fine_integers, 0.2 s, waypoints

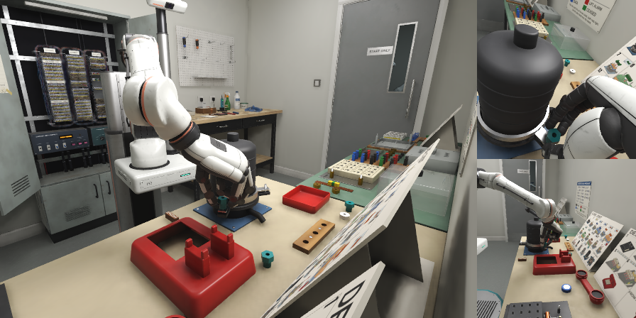R 661 -33 90, -24 13 -96, 50 87 -1, 23, tips 22 45 177, 34 88 179, 9 90 178, -14 58 86, -31 57 78. Base. Camera 1123 -361 361, -74 61 -29, 63 77 1
66145,-3336,8984,-7409,-27748,-930,2267,2180,4487,17670,3426,8803,17907,859,8963,17794,-1362,5780,8558,-3079,5680,7761,0,0,0

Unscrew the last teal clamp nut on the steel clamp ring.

65956,-3391,9101,-12887,-25919,-1703,3111,2179,4041,17667,3324,9398,17806,859,9251,17787,-1361,5580,8957,-2979,5680,7960,5,2,2
